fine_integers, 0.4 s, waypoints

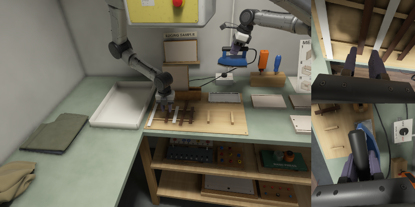R 313 -200 303, -8 34 -94, 98 21 0, 25. L 32 84 74, 0 0 -100, 22 -98 0, 28. Base. Camera -798 -334 778, 70 41 -58, 42 -90 -13
31302,-19984,30270,-17884,-22158,-3161,2478,3237,8364,7352,31196,3414,-39,2791,0,0,0

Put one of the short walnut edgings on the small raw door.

31369,-20040,30488,-17897,-22174,-3170,0,3238,8682,2030,31196,3365,-45,2791,-12,4,-1
